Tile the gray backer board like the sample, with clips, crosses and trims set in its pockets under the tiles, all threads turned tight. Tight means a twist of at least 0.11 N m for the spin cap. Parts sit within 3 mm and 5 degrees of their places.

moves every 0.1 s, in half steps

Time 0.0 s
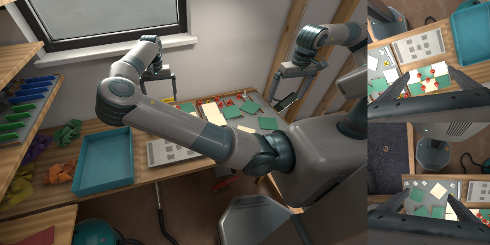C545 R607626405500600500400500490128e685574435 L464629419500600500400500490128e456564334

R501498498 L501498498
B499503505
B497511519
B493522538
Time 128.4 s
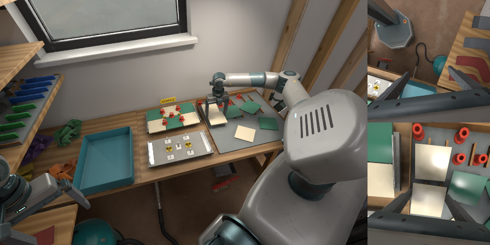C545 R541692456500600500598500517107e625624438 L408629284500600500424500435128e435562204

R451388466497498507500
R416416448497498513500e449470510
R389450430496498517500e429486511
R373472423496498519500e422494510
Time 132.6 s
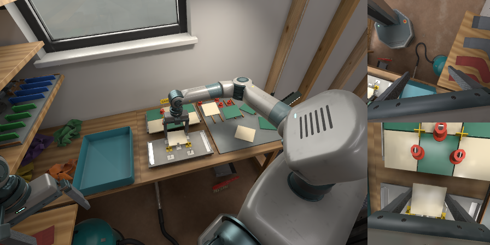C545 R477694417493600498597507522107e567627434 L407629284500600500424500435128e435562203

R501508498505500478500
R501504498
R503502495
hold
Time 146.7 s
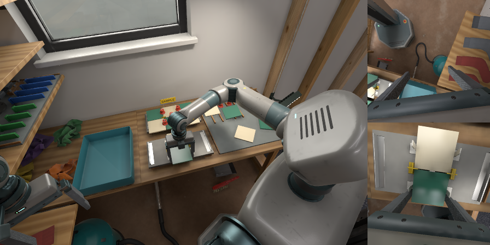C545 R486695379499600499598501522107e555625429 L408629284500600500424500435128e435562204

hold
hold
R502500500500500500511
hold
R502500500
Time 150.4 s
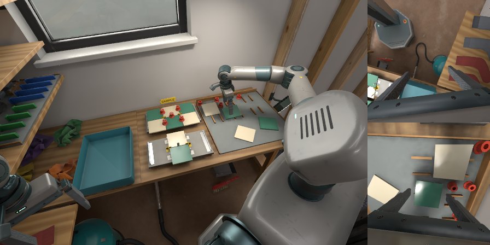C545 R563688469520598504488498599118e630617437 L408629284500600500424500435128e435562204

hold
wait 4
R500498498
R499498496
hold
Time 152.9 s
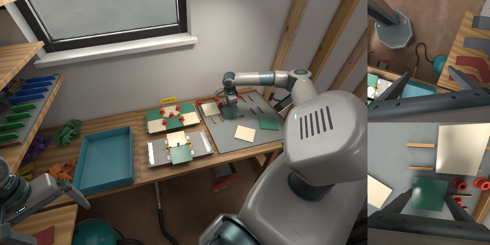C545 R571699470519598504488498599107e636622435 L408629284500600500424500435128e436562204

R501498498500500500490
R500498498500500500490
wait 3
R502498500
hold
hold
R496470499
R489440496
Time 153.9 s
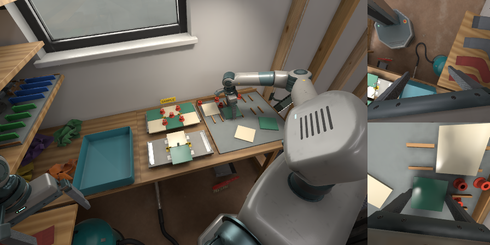C545 R571699470520598504488498599107e636622435 L408629284500600500424500435128e436562204

R475402491
R463382484500498502500
R437392468499498504500
R411418453497498507500e436470517
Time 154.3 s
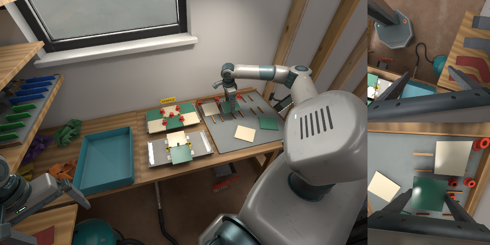C545 R565683468518598505487498599107e633616436 L408629284500600500424500435128e436562204

R389452438497498507500e420478519
R375476431498498509500
R370490426498496511500
R369494424496496511500
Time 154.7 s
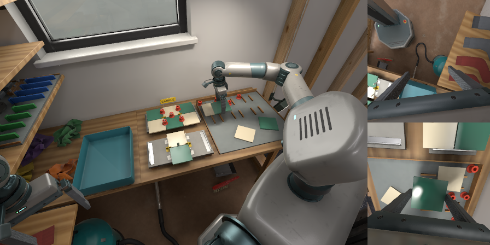C545 R546677458514599504486498599107e620614439 L408629284500600500424500435128e436562204

R370494426497496513500
R370496426497496513500
R370498426497498513500
R370498426496498511500
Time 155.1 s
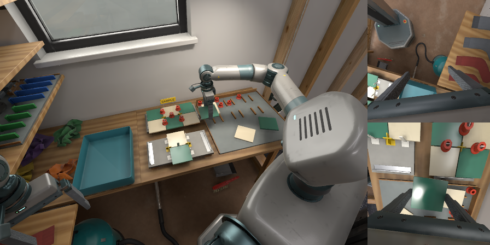C545 R528677448508600503484499599107e605615441 L408629284500600500424500435128e436562204

R368496426496498511500e390498495
R368496426496496511500
R370496426497496513500
R370496426497496513500
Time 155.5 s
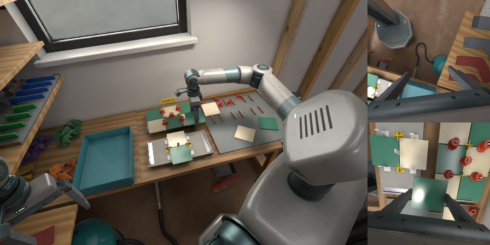C545 R506677436503600500483500599107e587614439 L407629284500600500424500435128e435562203

R370496426497496513500
R370494426499496513500
R370496426499496513500
R370496426499496513500
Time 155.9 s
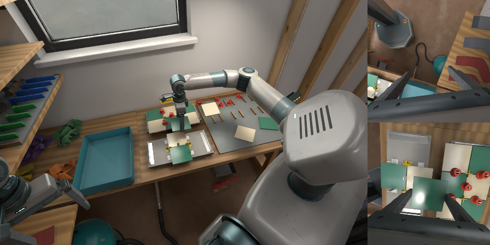C545 R485677424496600499481500598107e569615435 L407629284500600500424500435128e436562203

R372496425497498513500
R372496427497498513500
R379500430499498513500
R389506438498496511500
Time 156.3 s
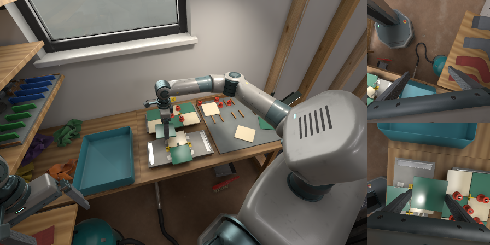C545 R461677411490599497479501598107e552617428 L407629284500600500424500435128e436562203

R422520455500498508500
R455530474
R483528490
hold
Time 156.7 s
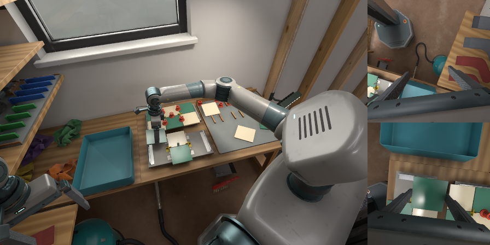C545 R450680405487599497478500598107e543619422 L407629284500600500424500435128e436562204

hold
hold
hold
hold
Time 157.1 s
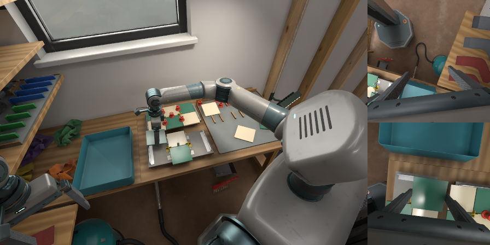C545 R450682405486599497479500598107e543620422 L408629284500600500424500435128e436562203

R504496501
hold
R505496503
R504496501
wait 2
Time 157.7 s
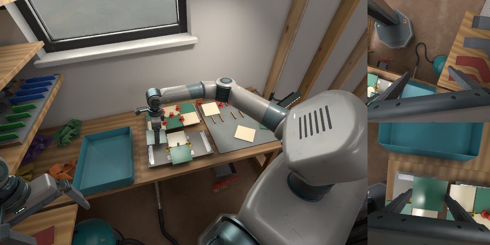C545 R450682405486599497479500598107e543620423 L407629284500600500424500435128e436562203

R504514499
R504530499
R504546499
R504548499
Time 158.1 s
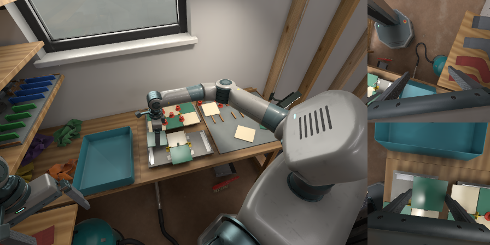C545 R450687405486599497479500598107e543622423 L407629284500600500424500435128e436562203

R504544499
R504534499
R504520501
R506510501500500498500
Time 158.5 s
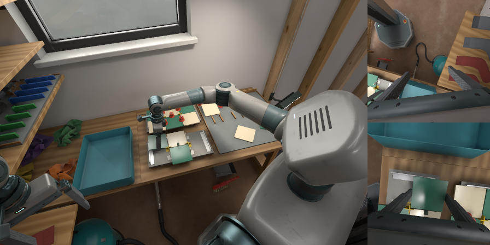C545 R451693405486599497479500598107e544626422 L407629284500600500424500435128e436562203

R508506500502500489500
R506508501504500481500
R504510499507500476500
R503510497507500478500
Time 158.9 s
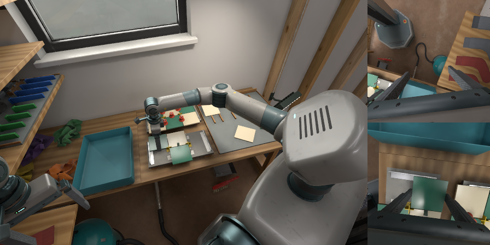C545 R451694405495600498478501598107e539625419 L407629284500600500424500435128e436562203

R503504495
R503500495503500493500
R503498497
hold
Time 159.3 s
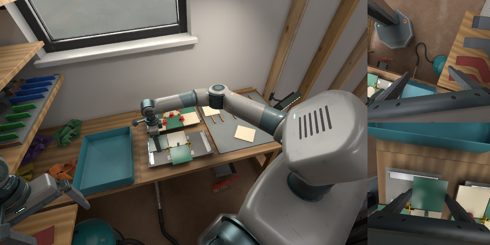C545 R451695405501600500478500598107e535625416 L408629284500600500424500435128e436562204

R504498499
hold
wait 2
R502500500500500500511
hold
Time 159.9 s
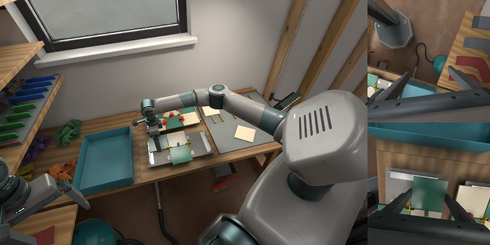C545 R451696405501600500478500598118e535625416 L407629284500600500424500435128e436562203

hold
hold
R504494499
R504470499
R504438499
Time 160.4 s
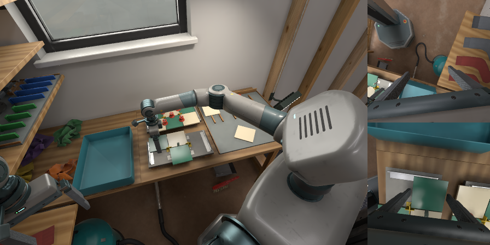C545 R451695404501600500478500598118e535624416 L407629284500600500424500435128e436562204

R506400501
R517378502500500502500
R551388508499502502500
R589416518499506502500
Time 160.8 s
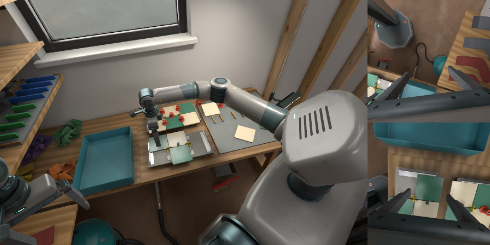C545 R453678405500600501479499598118e538615418 L407629284500600500424500435128e436562203

R623454527498508500500
R641480531500510500500
R649496531500510498500
R651504530500510498500
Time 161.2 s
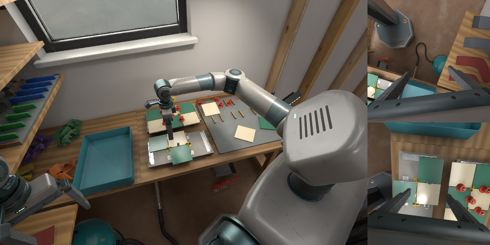C545 R470673409499600501483499598118e556613430 L408629284500600500424500435128e436562204

R651506530498510499500
R651506530498510499500e638502544
R651506530500510498500e640504537 Le497500507
R653506530500510498500e642504528
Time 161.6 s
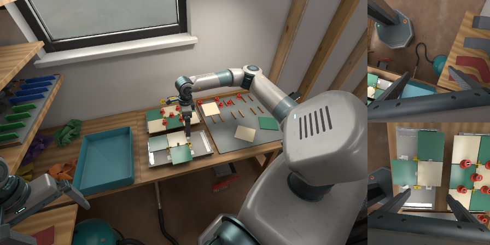C545 R497673415499600500489499599118e579613438 L408629284500600500424500435128e436562203

R653508530500510498500e642508520
R653508532498510499500e649510512
R651508532498510499500e651510504
R651506530498510499500e653508495
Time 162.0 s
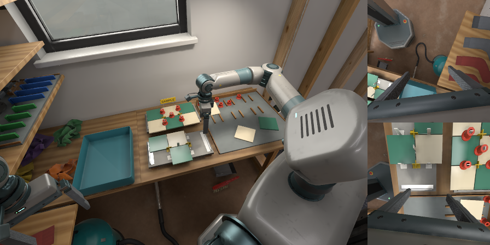C545 R521675420499600500494500600118e603615441 L408629284500600500424500435128e435562203

R649506531500510498500e649504486
R649504531500510498500
R649504531500510498500
R649504531500510498500
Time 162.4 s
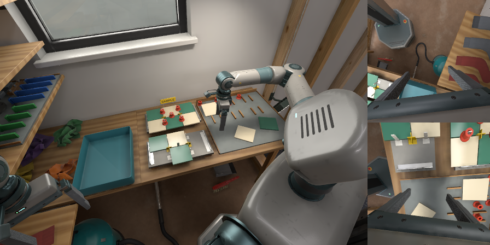C545 R544676425499600500500500600118e629615438 L408629284500600500424500435128e435562203

R649506531500510498500
R649506531500510500500
R649506529500510500500
R649504529500510500500
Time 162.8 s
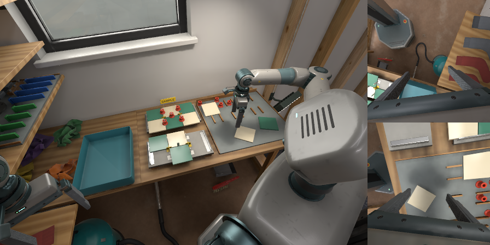C545 R568677430499600500505500600118e653616428 L408629284500600500424500435128e435562204

R649504529500510498500
R649504531500510498500
R649504531500510498500
R649504531501510498500
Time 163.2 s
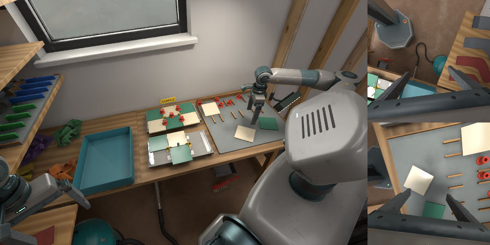C545 R592678435499600499511501599118e674616414 L408629284500600500424500435128e435562204

R649504531502510500500
R645508530502510500500e584496404
R629528525500508500500e567500418
R605550520500508498500e550504435
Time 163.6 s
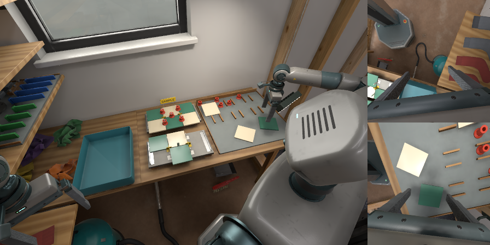C545 R615679440499600500516500599118e689615398 L408629284500600500424500435128e435562204

R569562513
R536560506
R515540501
hold
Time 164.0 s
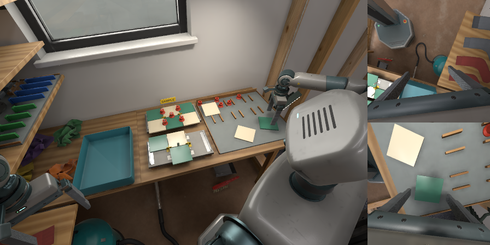C545 R624689442500600499518501598118e692615393 L408629284500600500424500435128e435562204

hold
hold
R500498498
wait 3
R497498497
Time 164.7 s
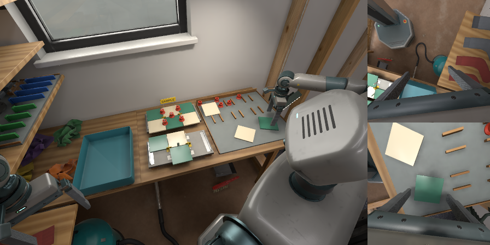C545 R624690442500600500518500598118e692615393 L408629284500600500424500435128e435562204

hold
hold
hold
hold
R500518498
